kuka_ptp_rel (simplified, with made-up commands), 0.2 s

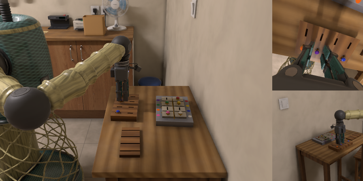R joints 94 29 96 115 96 96 -111, 607 30 60, 0 0 -100, 29 -96 0, 30. Torso joints 499. Camera 1008 -863 571, -32 84 -45, 94 35 0

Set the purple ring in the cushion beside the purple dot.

PTP_REL {A1 -0.52, A2 0.07, A3 -0.59, A4 0.19, A5 -0.77, A6 -0.58, A7 0.02}
